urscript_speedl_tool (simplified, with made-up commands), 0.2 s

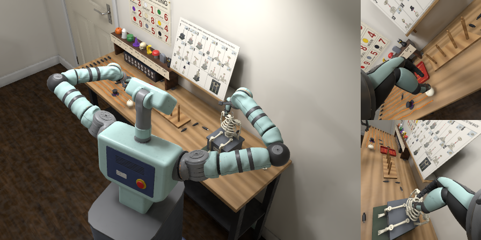R 225 1108 1242, -21 98 1, 8 1 100, 5, tips 13 26 104, 13 50 105, 6 38 54. L -257 1217 1537, 0 100 0, -63 0 -77, 12, tips 12 -22 105, 13 -57 105, 6 -36 63. Base. Camera 1409, 1 68 73, 100 -1 0

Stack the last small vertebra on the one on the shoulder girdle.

right: speedl(in_tool([0.002, -0.002, -0.001, 0.00, 0.00, 0.00]), a=5)
right: rq_move(255)
right: set_thumb([0.000, 0.000, 0.000])
right: set_index([0.000, 0.000, 0.000])
right: set_middle([0.000, 0.000, 0.000])
left: speedl(in_tool([0.000, 0.000, 0.000, 0.00, 0.00, 0.00]), a=5)
left: rq_move(219)
left: set_thumb([0.000, 0.000, 0.000])
left: set_index([0.000, 0.000, 0.000])
left: set_middle([0.000, 0.000, 0.000])
set_base([-0.013, -0.027, -0.04])
